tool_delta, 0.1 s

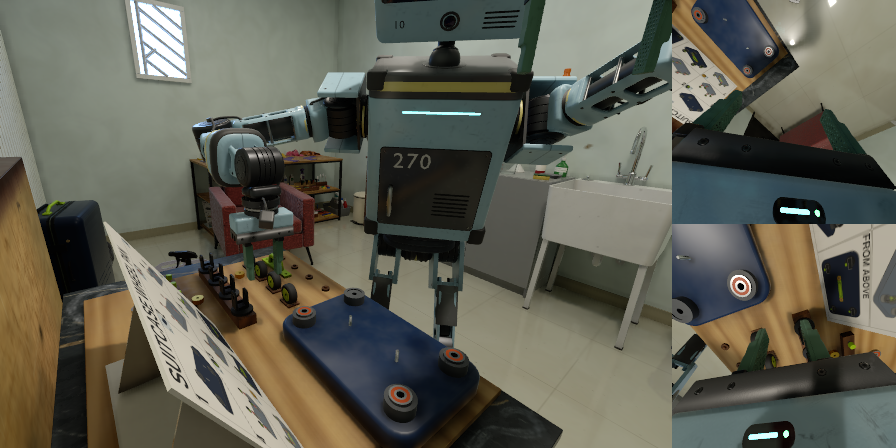R -137 288 571, 0 100 0, -85 0 -53, 45. L 280 -74 394, 0 100 0, 98 0 -21, 110. Base. Camera 439, 1 31 95, 100 -3 0

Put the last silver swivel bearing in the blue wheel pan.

R459542480500500509500 L500500500
